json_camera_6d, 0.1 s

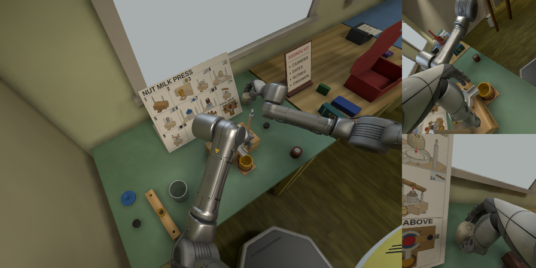R 239 -192 1002, -25 36 90, 5 -92 38, 48, tips 13 17 134, 25 82 135, 7 81 135, -11 47 60. L 131 62 737, 3 53 85, -90 38 -21, 88, tips 10 0 135, 25 -105 136, 7 -104 135, -11 -43 71. Base. Camera 789, -7 -56 -83
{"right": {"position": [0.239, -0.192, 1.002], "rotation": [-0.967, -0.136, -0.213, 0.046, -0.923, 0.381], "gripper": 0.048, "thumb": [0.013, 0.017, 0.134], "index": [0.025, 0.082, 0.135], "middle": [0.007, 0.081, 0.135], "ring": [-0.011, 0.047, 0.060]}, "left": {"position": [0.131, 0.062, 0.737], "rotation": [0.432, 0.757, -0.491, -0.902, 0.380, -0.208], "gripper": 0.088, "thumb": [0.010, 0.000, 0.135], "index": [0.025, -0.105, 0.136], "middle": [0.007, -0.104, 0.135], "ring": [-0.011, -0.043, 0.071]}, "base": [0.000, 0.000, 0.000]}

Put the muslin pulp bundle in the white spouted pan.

{"right": {"position": [0.254, -0.188, 0.962], "rotation": [-0.968, -0.136, -0.213, 0.046, -0.924, 0.381], "gripper": 0.033, "thumb": [0.013, 0.030, 0.133], "index": [0.025, 0.076, 0.134], "middle": [0.007, 0.076, 0.134], "ring": [-0.011, 0.047, 0.060]}, "left": {"position": [0.096, 0.083, 0.725], "rotation": [0.576, 0.706, -0.413, -0.818, 0.494, -0.296], "gripper": 0.088, "thumb": [0.009, 0.004, 0.134], "index": [0.025, -0.106, 0.135], "middle": [0.007, -0.106, 0.135], "ring": [-0.011, -0.043, 0.072]}, "base": [0.000, 0.000, 0.000]}
